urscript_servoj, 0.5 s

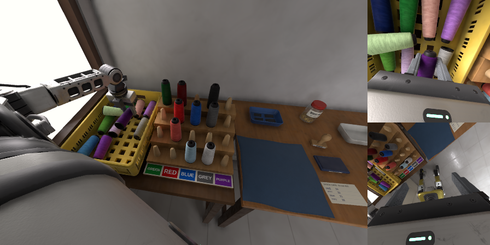R joints 151 14 -121 75 -32 99 -132, 396 -73 571, 0 0 -100, 0 -100 0, 110. L joints 1 71 -9 85 69 -75 19, 375 540 107, 11 4 -99, 36 -93 0, 38. Torso joints 473. Base. Head 34 48. Camera 105 44 585, 56 37 -74, 56 -83 0
servoj([2.6378, 0.2418, -2.1174, 1.3049, -0.5555, 1.7243, -2.2987]) # right
rq_move(0) # right
servoj([0.0120, 1.2396, -0.1548, 1.4836, 1.2092, -1.3014, 0.3386]) # left
rq_move(166) # left
set_torso([0.473])
set_base([0.000, 0.000, 0.0000])
set_head([0.5932, 0.8368])

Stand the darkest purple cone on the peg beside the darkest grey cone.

servoj([0.1207, 1.3593, -0.1032, 1.8894, 1.1067, -1.4309, 0.7066]) # left
rq_move(185) # left
set_base([0.000, 0.000, -0.0003])
set_head([0.5919, 0.8360])
